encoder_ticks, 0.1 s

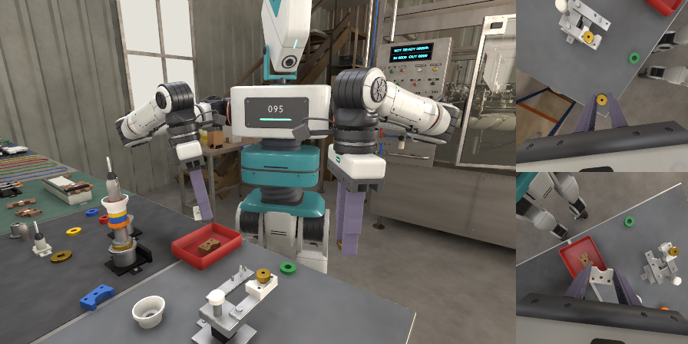R joints 81 32 -67 95 -89 101 -59, 467 -106 142, -5 18 -98, 86 51 5, 51. L joints 89 31 -75 74 -96 104 147, 556 206 149, 0 0 -100, -96 -27 0, 25. Torso joints 395. Base. Camera 1008 165 405, -93 -24 -28, -25 97 -1
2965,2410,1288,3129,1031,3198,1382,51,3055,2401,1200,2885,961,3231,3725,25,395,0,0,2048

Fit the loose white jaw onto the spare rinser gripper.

2991,2314,1277,3016,987,3165,1578,41,3055,2402,1200,2885,962,3231,3724,0,395,0,0,2048
